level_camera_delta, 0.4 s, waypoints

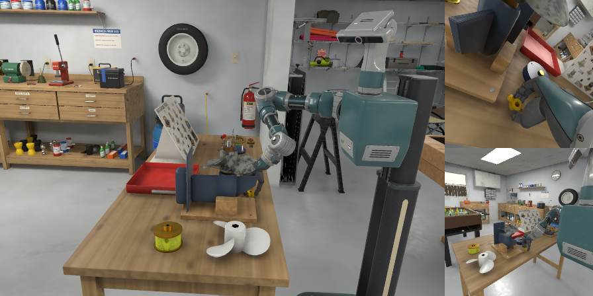R 123 540 1125, 1 100 0, -98 1 21, 25, tips 15 27 124, 24 68 125, 5 65 124, -10 42 56, -22 42 51. Camera 557, 1 31 95, 100 -3 0

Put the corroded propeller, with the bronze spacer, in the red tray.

R499487500500500500513t500493500i500506500m501508501r500498506l501498505
